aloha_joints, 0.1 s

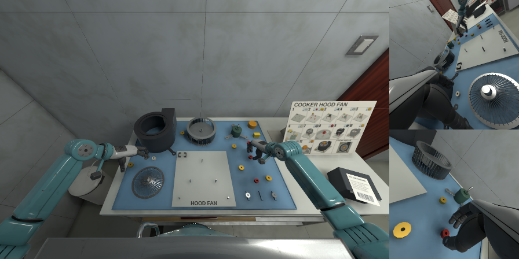R joints 11 33 -15 94 32 -55 4, 477 -310 843, 0 0 -100, 98 20 0, 30, tips 15 24 124, 24 69 126, 6 69 125. L joints 4 39 -6 109 61 -71 -36, 398 274 904, 0 0 -100, -62 78 0, 96, tips 15 12 123, 21 -106 124, 4 -106 125. Torso joints 401. Base. Head 0 49. Camera 118 0 1455, 66 0 -75, 0 -100 0
[0.075, 0.681, -0.107, 1.903, 1.066, -1.239, -0.629, 1.00, 0.015, 0.012, 0.123, 0.021, -0.106, 0.124, 0.004, -0.106, 0.125, 0.195, 0.581, -0.260, 1.636, 0.555, -0.968, 0.067, 0.31, 0.015, 0.024, 0.124, 0.024, 0.069, 0.126, 0.006, 0.069, 0.125, 0.401, 0.000, 0.000, 0.000, 0.000, 0.851]

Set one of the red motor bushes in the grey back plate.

[0.090, 0.714, -0.081, 1.975, 1.090, -1.284, -0.571, 1.00, 0.015, 0.012, 0.123, 0.021, -0.106, 0.124, 0.004, -0.106, 0.125, 0.198, 0.611, -0.236, 1.727, 0.567, -1.042, 0.099, 0.30, 0.015, 0.025, 0.124, 0.023, 0.069, 0.125, 0.006, 0.069, 0.125, 0.377, 0.000, 0.000, 0.000, -0.003, 0.852]
